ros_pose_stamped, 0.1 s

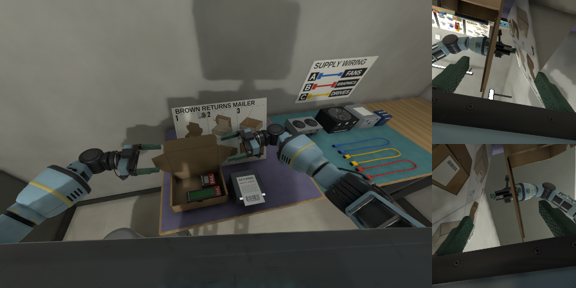R 524 -61 147, -16 97 -18, -99 -17 0, 104. L 481 218 148, 16 -97 -16, 99 16 -1, 104. Base. Head -2 48. Camera 133 -3 607, 67 -2 -74, -3 -100 0
right_pose: {position: {x: 0.5236, y: -0.0613, z: 0.1470}, orientation: {x: -0.587, y: 0.495, z: 0.489, w: 0.414}}
right_gripper: {position: 0.1043}
left_pose: {position: {x: 0.4814, y: 0.2182, z: 0.1477}, orientation: {x: 0.490, y: 0.584, z: -0.422, w: 0.490}}
left_gripper: {position: 0.1038}
base: {forward: 0.0000, left: 0.0000, turn_left: 0.000}
head: {pan: -0.035, tilt: 0.837}

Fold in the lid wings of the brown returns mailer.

right_pose: {position: {x: 0.5197, y: -0.0268, z: 0.1458}, orientation: {x: -0.586, y: 0.496, z: 0.489, w: 0.414}}
left_pose: {position: {x: 0.4867, y: 0.1855, z: 0.1460}, orientation: {x: 0.487, y: 0.586, z: -0.420, w: 0.492}}
base: {forward: 0.0000, left: 0.0000, turn_left: -0.001}
head: {pan: -0.036, tilt: 0.837}
